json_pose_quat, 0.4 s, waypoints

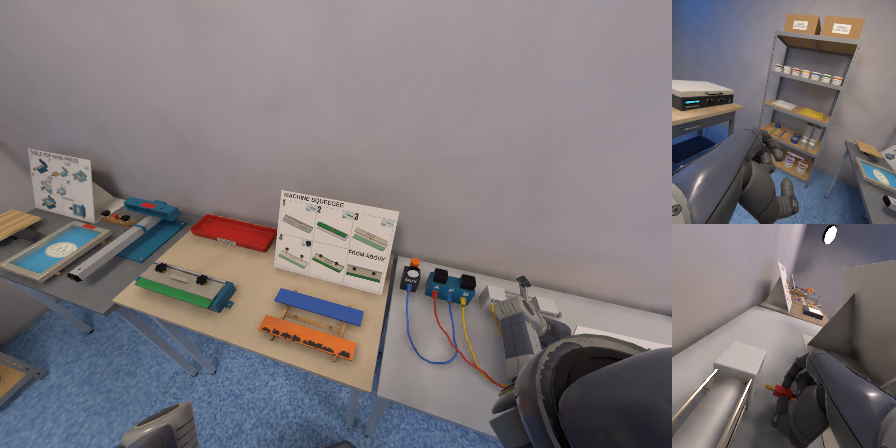R 266 -707 23, 16 -39 -91, -63 -75 22, 2, tips 18 34 106, 20 58 107, 7 45 62, -10 43 56, -22 42 51. L 237 604 341, 77 31 -56, 20 -95 -25, 15, tips 17 -26 106, 17 -68 107, 6 -44 74, -10 -40 66, -21 -39 59. Base. Camera 109 -18 752, 72 -19 -66, -25 -97 0
{"right": {"position": [0.266, -0.707, 0.023], "rotation": [0.165, 0.924, -0.315, 0.142], "gripper": 0.002, "thumb": [0.018, 0.034, 0.106], "index": [0.020, 0.058, 0.107], "middle": [0.007, 0.045, 0.062], "ring": [-0.010, 0.043, 0.056], "little": [-0.022, 0.042, 0.051]}, "left": {"position": [0.237, 0.604, 0.341], "rotation": [0.157, -0.883, -0.036, -0.440], "gripper": 0.015, "thumb": [0.017, -0.026, 0.106], "index": [0.017, -0.068, 0.107], "middle": [0.006, -0.044, 0.074], "ring": [-0.010, -0.040, 0.066], "little": [-0.021, -0.039, 0.059]}, "base": [0.000, 0.000, 0.000]}

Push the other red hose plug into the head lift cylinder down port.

{"right": {"position": [0.266, -0.715, 0.025], "rotation": [0.180, 0.933, -0.275, 0.144], "gripper": 0.000, "thumb": [0.019, 0.042, 0.101], "index": [0.021, 0.048, 0.102], "little": [-0.021, 0.041, 0.051]}, "left": {"rotation": [0.157, -0.883, -0.035, -0.440], "index": [0.017, -0.067, 0.107], "middle": [0.006, -0.044, 0.073], "little": [-0.022, -0.039, 0.059]}}
